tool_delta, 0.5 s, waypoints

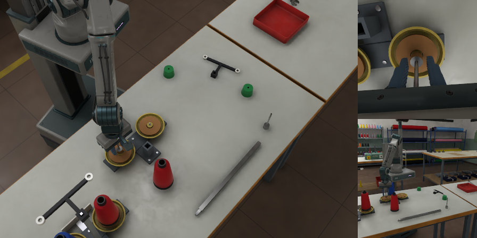R -204 1195 598, 0 100 0, -71 0 -70, 31. Base. Camera 1264, 0 86 51, 100 0 0

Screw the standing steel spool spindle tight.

R501499498499501368500 B500500500
